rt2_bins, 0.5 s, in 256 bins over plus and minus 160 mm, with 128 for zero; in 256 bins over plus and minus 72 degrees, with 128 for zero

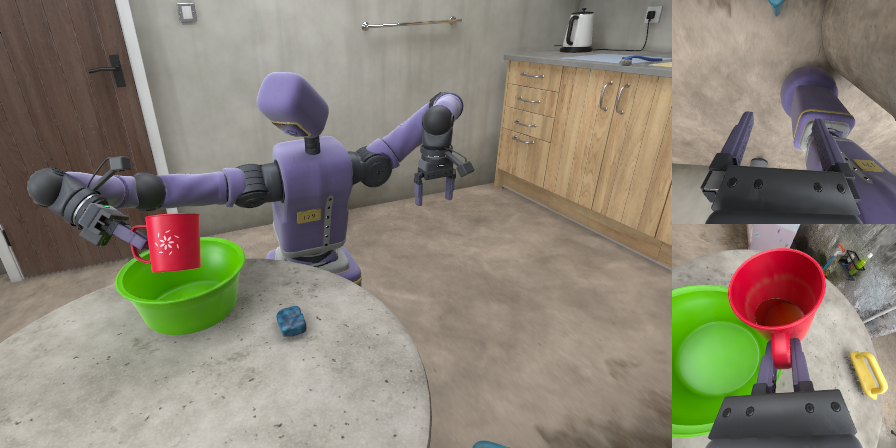R 411 -384 197, 46 72 -52, 86 -21 47, 15. L 316 231 132, 0 0 -100, 0 -100 0, 68. Camera 1130 -261 525, -86 27 -44, 32 95 -5

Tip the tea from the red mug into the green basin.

0 109 113 116 110 84 140 253 128 128 128 128 128 128 0
